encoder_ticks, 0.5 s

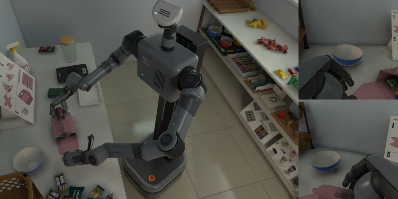R joints -8 39 -10 120 25 -51 64, 549 -269 140, 27 51 -82, 91 -42 4, 13, tips 17 34 123, 25 61 124, 6 64 124, -14 62 121. L joints 65 40 -95 85 51 -6 82, 607 -59 93, -21 -63 -75, -95 32 0, 18, tips 17 -30 123, 25 -64 125, 6 -65 125, -14 -65 121. Torso joints 722. Base. Camera 801 630 1209, -50 -47 -73, -74 67 7
1953,2493,1933,3418,2328,1473,2774,13,17,34,123,25,61,124,6,64,124,-14,62,121,2790,2505,970,3015,2626,1979,2984,18,17,-30,123,25,-64,125,6,-65,125,-14,-65,121,722,0,0,2048

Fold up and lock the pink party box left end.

1953,2494,1933,3418,2328,1473,2774,1,17,39,123,24,54,124,6,56,124,-14,53,121,2797,2493,911,2959,2663,2053,2965,18,17,-29,123,25,-64,124,6,-64,125,-14,-65,121,722,0,0,2048
